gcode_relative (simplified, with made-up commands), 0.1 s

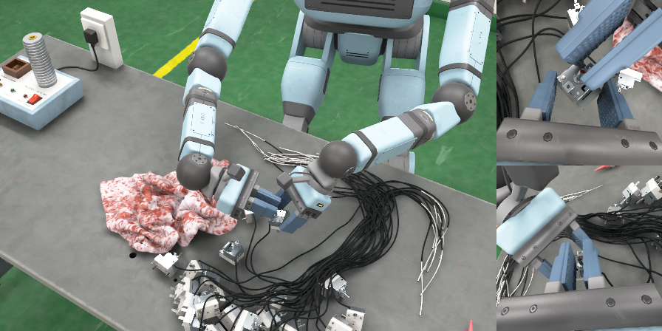R 814 -78 132, 5 94 -32, 98 -11 -16, 13. L 795 -58 86, 38 -57 -73, -81 -59 4, 53. Camera 1585 116 1041, -68 -21 -70, -26 97 -4

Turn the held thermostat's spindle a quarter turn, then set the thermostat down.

T1 G91 G1 X0.8 Y3.0 Z-1.5 A0.0 B0.1 C0.7 S12.7
T2 G91 G1 X0.0 Y0.0 Z0.0 A0.0 B0.0 C0.0 S43.0
